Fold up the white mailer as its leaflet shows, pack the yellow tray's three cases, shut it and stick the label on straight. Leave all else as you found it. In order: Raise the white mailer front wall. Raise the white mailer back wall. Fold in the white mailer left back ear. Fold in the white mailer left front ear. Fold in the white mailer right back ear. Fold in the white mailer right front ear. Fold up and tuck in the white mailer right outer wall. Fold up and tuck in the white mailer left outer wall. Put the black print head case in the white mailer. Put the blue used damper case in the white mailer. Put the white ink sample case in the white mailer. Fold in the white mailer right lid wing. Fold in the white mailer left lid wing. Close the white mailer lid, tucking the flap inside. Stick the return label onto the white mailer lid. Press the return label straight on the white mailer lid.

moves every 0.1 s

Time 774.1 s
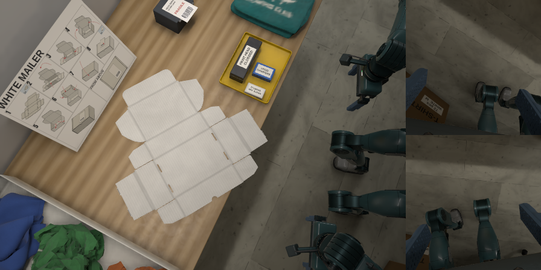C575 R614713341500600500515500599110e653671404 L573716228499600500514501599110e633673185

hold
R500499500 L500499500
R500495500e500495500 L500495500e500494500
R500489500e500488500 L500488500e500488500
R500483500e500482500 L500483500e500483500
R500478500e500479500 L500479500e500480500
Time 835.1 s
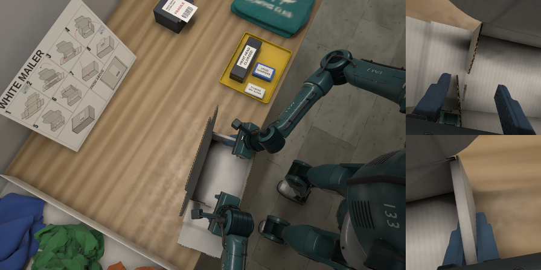C575 R518751310445582518532500595009e599699354 L507731250478596519534490593056e514663168

L511500469502501488500
L510506474501501489500
L507515481500501491500
L503527490500500495460
L501534498500500498460
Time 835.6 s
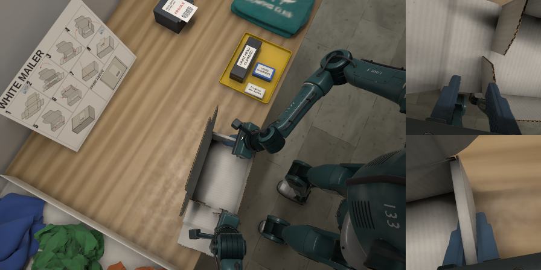C575 R518751310445582518532500595009e599699354 L511739239493598521533483593028e521662156

L499526514500500499500
L499512528499500498500e484509529
L503503536498500496500e481507536
L510501536497500494500e483507537
L518501530497500493500
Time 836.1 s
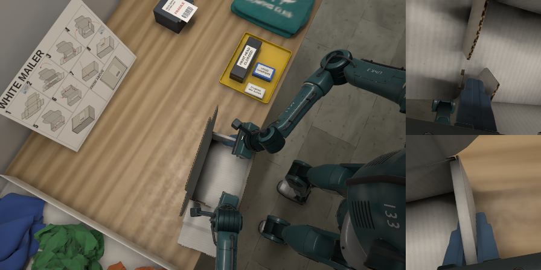C575 R518751310445582518532500595009e599699354 L514743254499598518532483593000e514667171

L523501522498500493500
L522501513499500495500
L516501506499500497500
L508501502
L499500501500500500500
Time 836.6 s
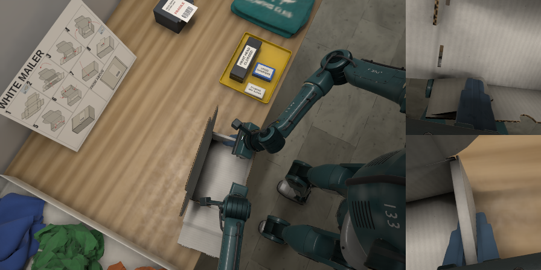C575 R518751310445582518532500595009e599699354 L523744259505599516531483594000e512670178

L481493500499500507500
L467484497499500514500
L474469491501500517500
L489460486502500515500e502478479
L497471489502499510500
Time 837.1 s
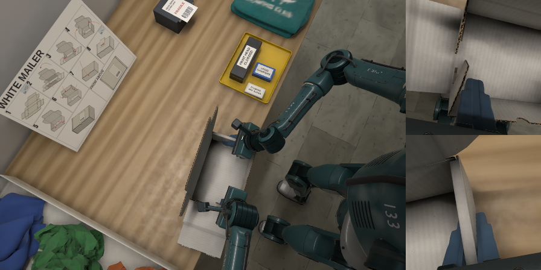C575 R518751310445582518532500595009e599699354 L514730254482597517534490593000e512664173

hold
L499501500
hold
hold
hold
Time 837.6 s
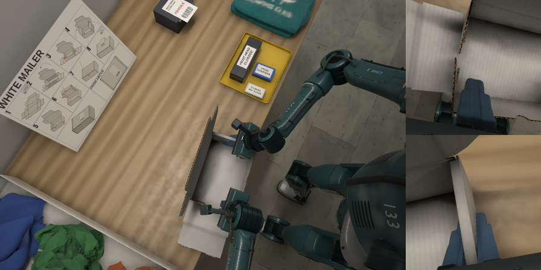C575 R518751310445582518532500595009e599699354 L514729254480596517533490594000e512662172

hold
L505501476501501499540
L510503451502501500540
L512511442505498503540
L510520451507496507540
